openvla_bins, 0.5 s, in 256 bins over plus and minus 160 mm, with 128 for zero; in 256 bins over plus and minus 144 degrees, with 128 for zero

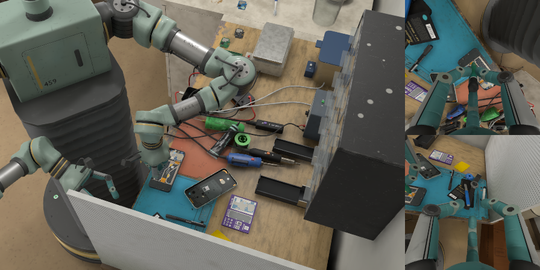R -266 192 1228, 77 61 20, -51 77 -37, 36, tips 0 -26 146, 23 13 147, -22 12 146. L -143 106 1346, -1 57 82, -89 -37 25, 7, tips 0 14 146, 10 -5 147, -8 -3 146. Base. Camera 1259, 1 -58 -82

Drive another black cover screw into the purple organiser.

128 128 128 128 128 128 64 128 128 128 128 128 128 128 128 128 126 127 126 128 149 158 33 128 126 126 128 128 128 128 128 128 128 128 128
